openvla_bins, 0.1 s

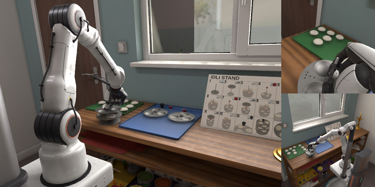R -196 95 1307, -32 89 32, 22 -26 94, 7, tips 25 46 155, 26 84 157, 9 64 89, -14 61 79, -31 59 72. Base. Camera 1312, -6 -97 -25

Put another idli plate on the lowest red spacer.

128 128 128 128 128 128 16 128 127 128 128 129 128 128 128 128 128 128 128 128 128 128 128 128 128
